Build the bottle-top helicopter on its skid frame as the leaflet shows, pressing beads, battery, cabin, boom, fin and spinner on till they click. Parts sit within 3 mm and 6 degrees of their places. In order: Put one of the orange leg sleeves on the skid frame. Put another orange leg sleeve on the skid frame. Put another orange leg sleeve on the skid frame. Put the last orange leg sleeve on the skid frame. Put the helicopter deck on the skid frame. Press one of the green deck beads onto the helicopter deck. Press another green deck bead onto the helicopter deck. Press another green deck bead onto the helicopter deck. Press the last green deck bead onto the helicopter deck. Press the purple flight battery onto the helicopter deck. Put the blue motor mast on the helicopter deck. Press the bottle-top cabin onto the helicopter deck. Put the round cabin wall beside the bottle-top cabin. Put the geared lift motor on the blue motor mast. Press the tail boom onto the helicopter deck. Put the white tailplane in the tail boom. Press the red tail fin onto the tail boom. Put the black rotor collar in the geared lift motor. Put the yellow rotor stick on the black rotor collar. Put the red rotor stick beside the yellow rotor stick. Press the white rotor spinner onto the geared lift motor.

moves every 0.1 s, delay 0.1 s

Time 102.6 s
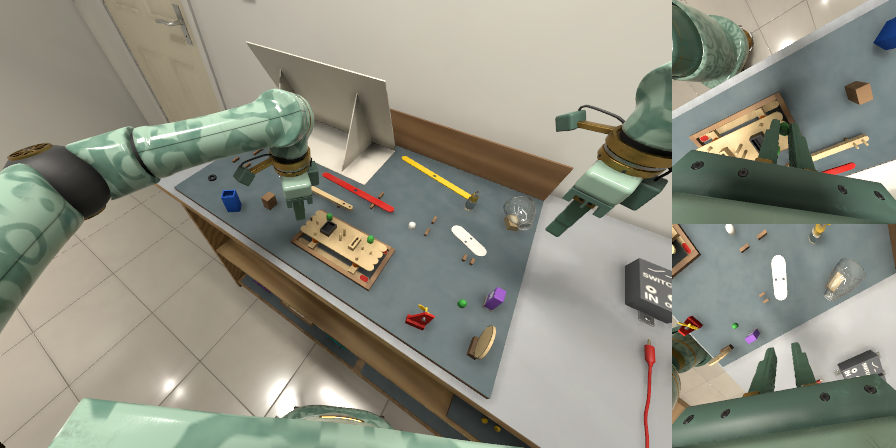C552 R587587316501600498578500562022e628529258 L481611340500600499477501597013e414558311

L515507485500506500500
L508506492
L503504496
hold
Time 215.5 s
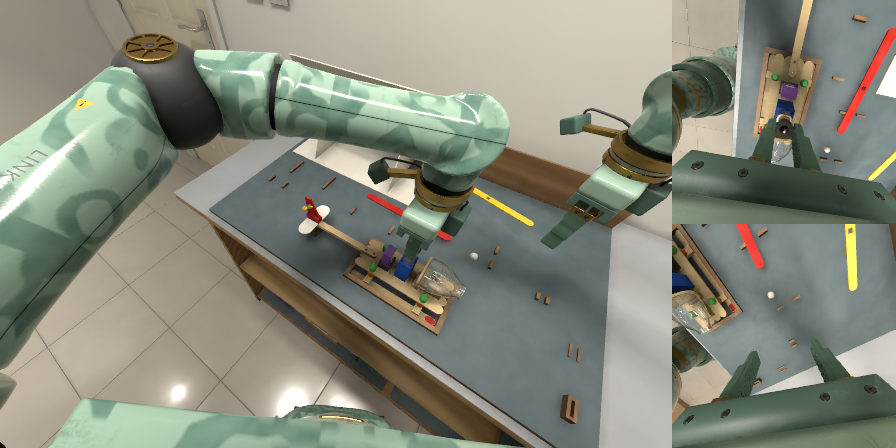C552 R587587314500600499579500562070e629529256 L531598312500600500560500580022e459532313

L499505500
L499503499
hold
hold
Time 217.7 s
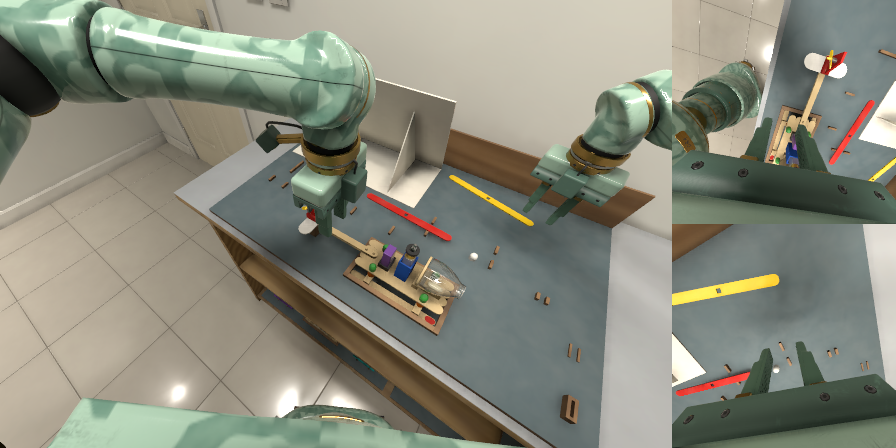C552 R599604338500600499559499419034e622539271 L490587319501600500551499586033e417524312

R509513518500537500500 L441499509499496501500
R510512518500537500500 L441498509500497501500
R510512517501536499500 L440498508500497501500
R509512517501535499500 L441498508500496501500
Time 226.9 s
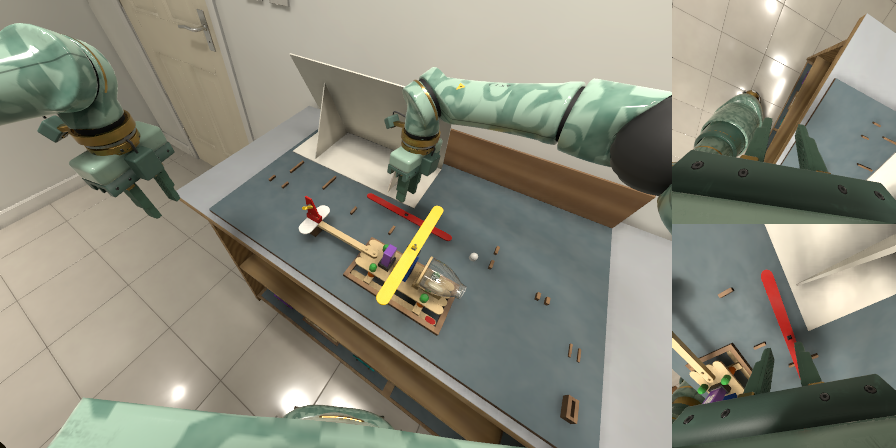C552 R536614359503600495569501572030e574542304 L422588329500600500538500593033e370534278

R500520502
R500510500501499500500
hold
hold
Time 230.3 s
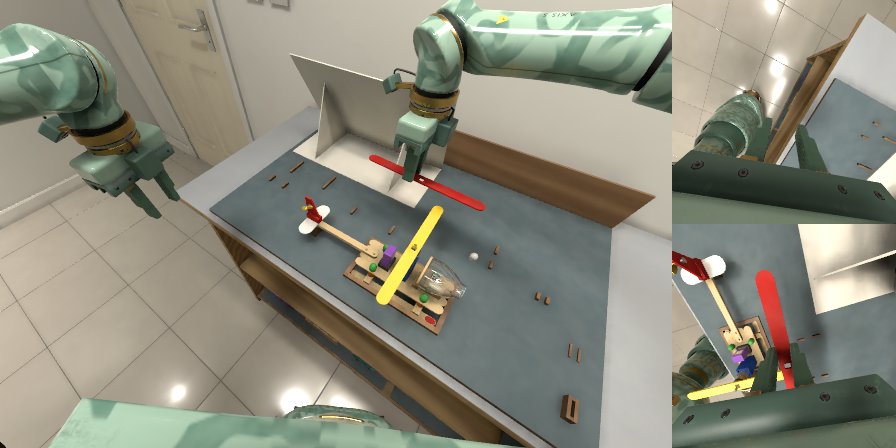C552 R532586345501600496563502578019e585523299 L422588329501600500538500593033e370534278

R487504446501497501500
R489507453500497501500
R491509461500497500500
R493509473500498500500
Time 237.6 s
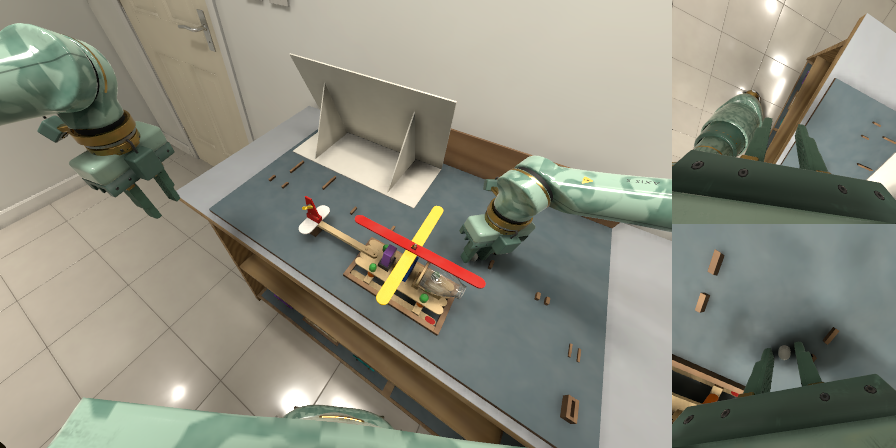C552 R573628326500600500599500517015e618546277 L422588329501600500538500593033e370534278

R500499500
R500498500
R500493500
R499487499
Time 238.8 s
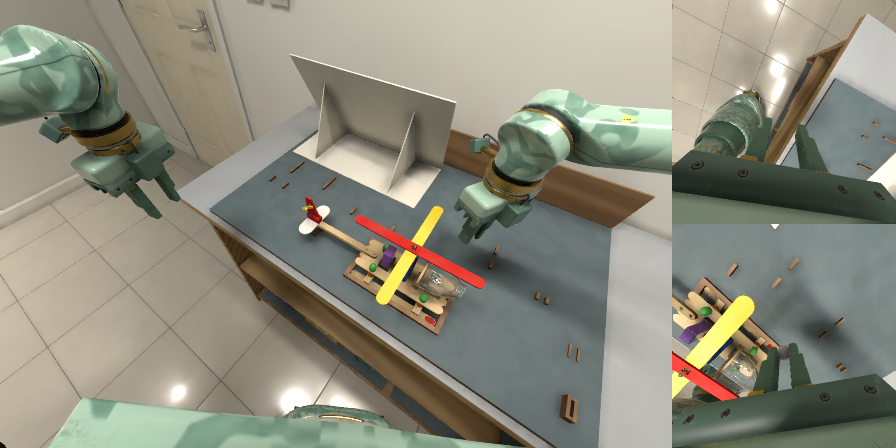C552 R556600321500600500590500545015e615532279 L422589329500600500538500593033e370534278

R454476485500476501500
R456480485500477501500
R463485488500481500500
R471492490499486500500
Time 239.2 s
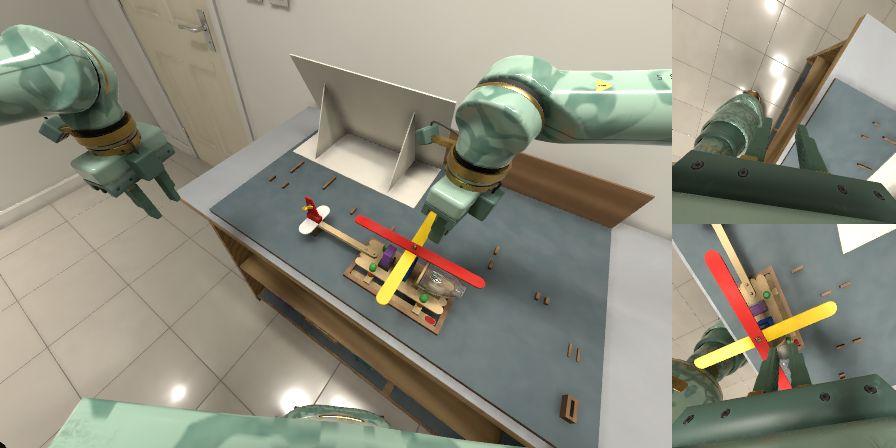C552 R538591315500600500569500572015e606525287 L422589329500600500538500593033e370534278

R481498494499491501500
R490502496500495501500
hold
R499500499500499500500
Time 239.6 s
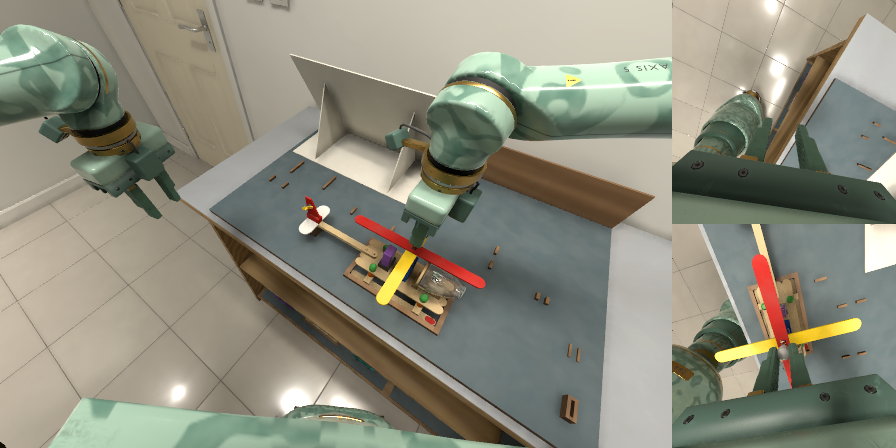C552 R530590312500600499560501580015e599524292 L422589329501600500538500593033e370534278

hold
R500500500
hold
hold
hold
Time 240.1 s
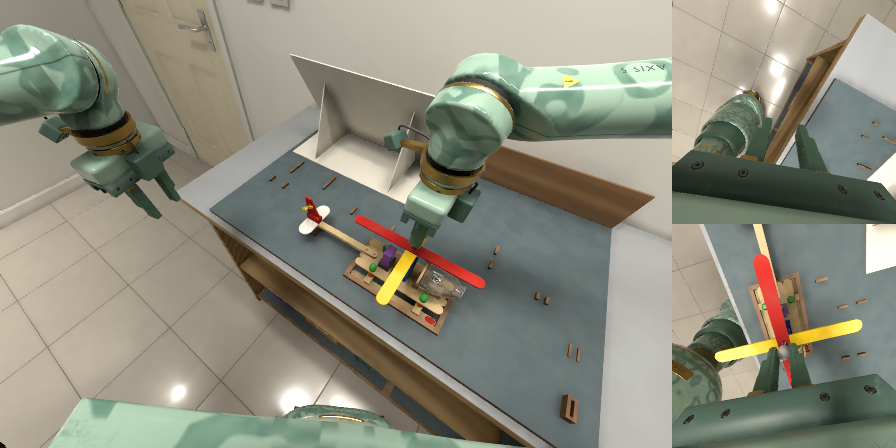C552 R530590312500600499560501580015e599524292 L422589329501600500538500593033e370534278

hold
R501500500
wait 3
R499501499
R499503499
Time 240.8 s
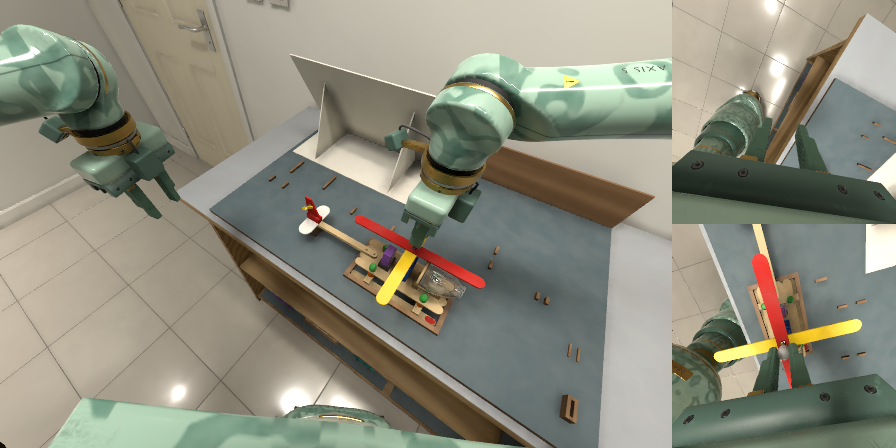C552 R531591313500600499560501580015e599524292 L422589329501600500538500593033e370534278

R500504499
R500505500501500500500
R500505500
R500505499
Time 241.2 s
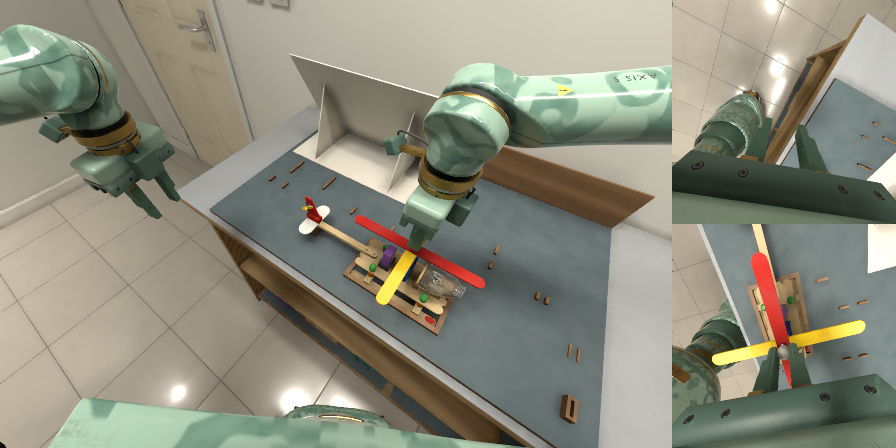C552 R530593313500600500560500580015e599526292 L422589329501600500538500593033e370534278

R500505499
R500505500
R500504500
R500504499
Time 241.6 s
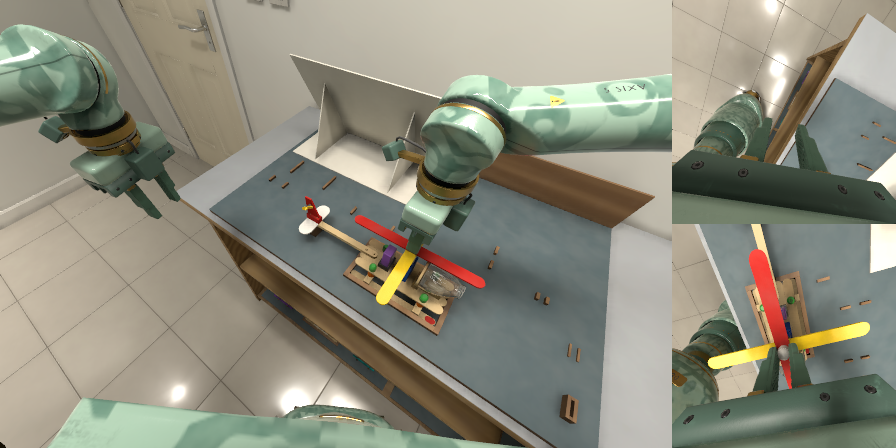C552 R530595313500600500560500580015e599527292 L422589329501600500538500593033e370534278

R500504499
R500503500
R500504500
R500505500
R500506500
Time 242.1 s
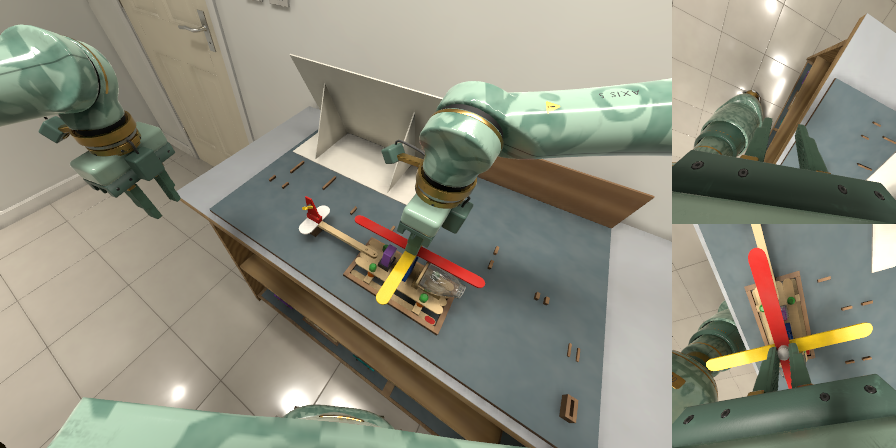C552 R530596313500600500560500580015e599527293 L422589329501600500538500593033e370534278

R501508500
R501509499
R501510499
R500500500
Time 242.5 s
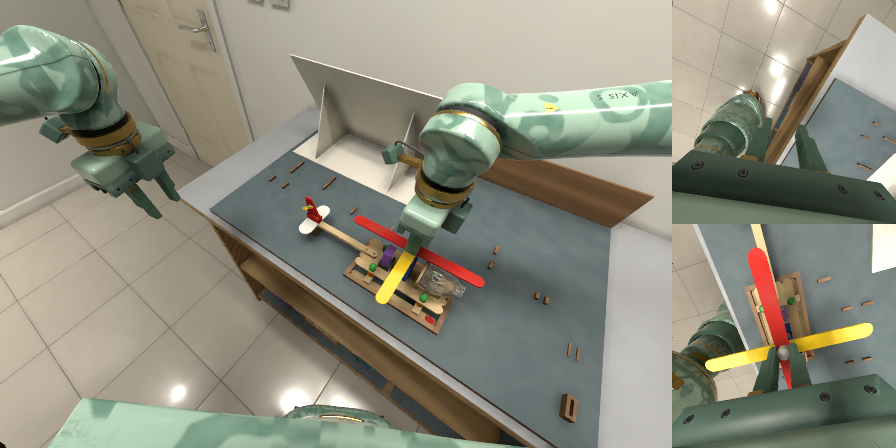C552 R530596313500600500560500580015e599528293 L422589329501600500538500593033e370534278

hold
hold
hold
hold
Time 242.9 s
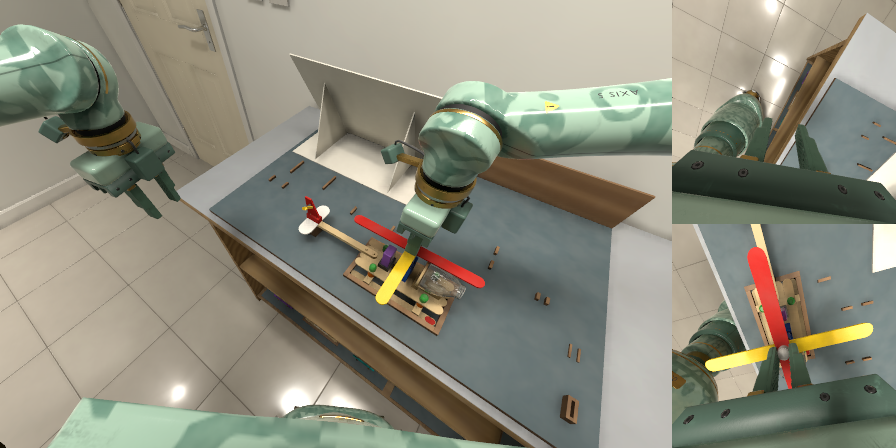C552 R530596313500600500560500580015e599527293 L422589329501600500538500593033e370534278

hold
R500500500500500501511
hold
R500500499
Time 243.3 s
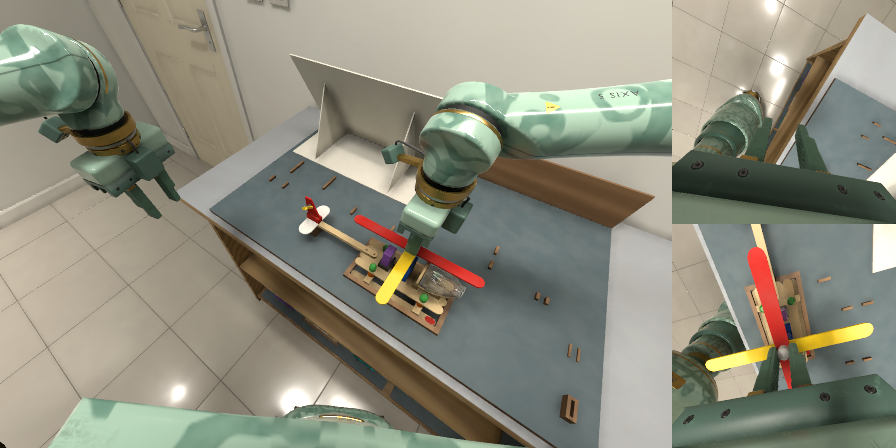C552 R530596313500600500560501580026e599527293 L422589329501600500538500593033e370534278

hold
R500497499
R501491500
R502483499
R505475498
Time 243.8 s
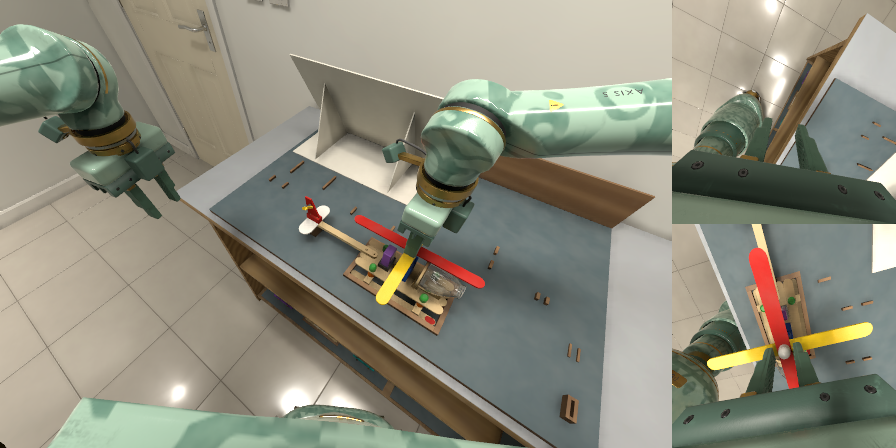C552 R531594313499600500560500580026e600526292 L422589329501600500538500593033e370534278

R513468495
R523464491
R529466489
R528473489
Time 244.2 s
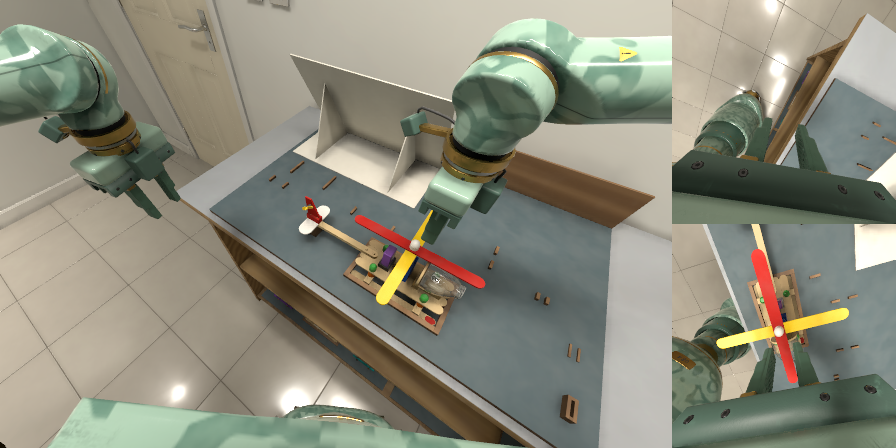C552 R538580310499600500560500580026e607518283 L422589329501600500538500593033e370534278

R522483491
R514494495
R507502497
hold
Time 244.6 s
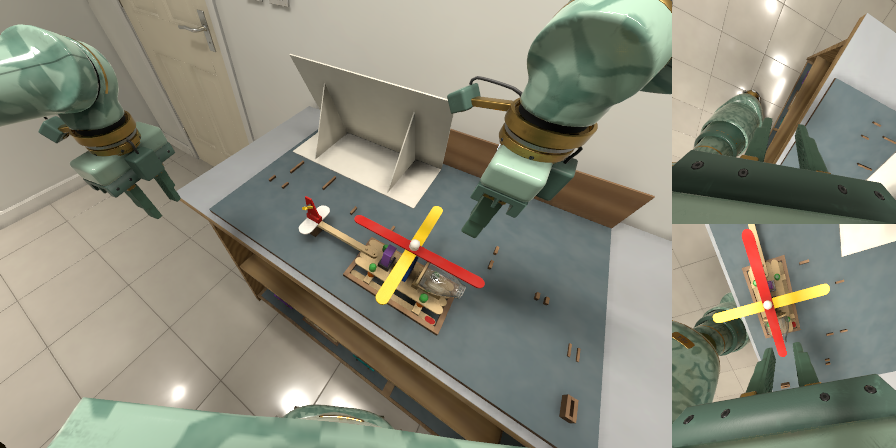C552 R545574307499600500560501580026e613517278 L422589329501600500538500593033e370534278

hold
hold
hold
R501500500
hold
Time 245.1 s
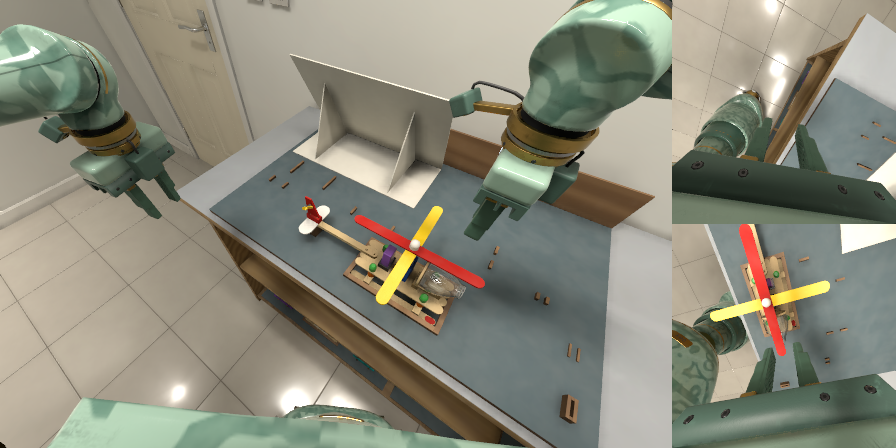C552 R546575307499600500560501580026e613517278 L422589329501600500538500593033e370534278

hold
hold
hold
hold
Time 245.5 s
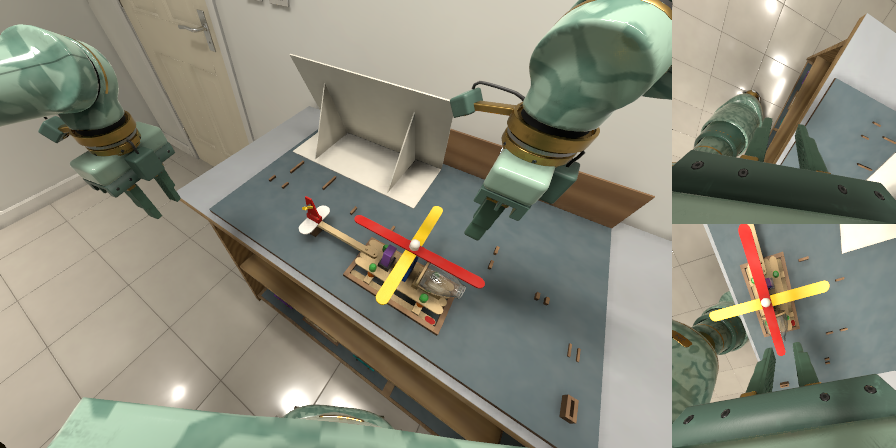C552 R546575307499600500560501580026e613517278 L422589329501600500538500593033e370534278

hold
hold
hold
hold
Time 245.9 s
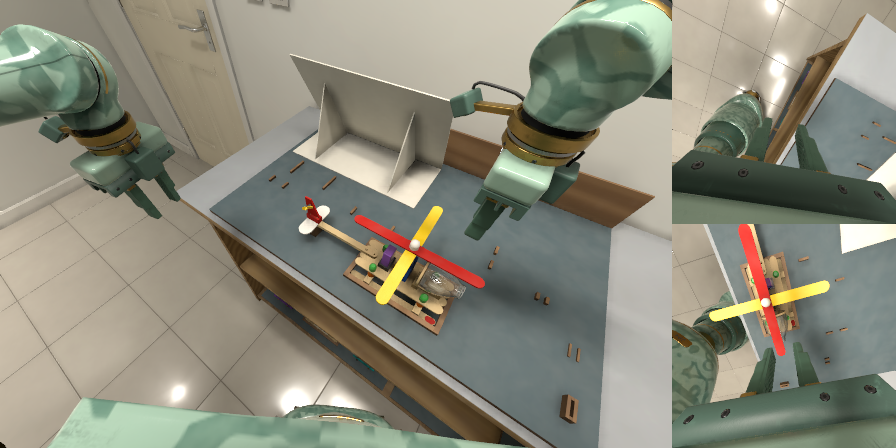C552 R546575307499600500560501580026e613517278 L422589329501600500538500593033e370534278

done
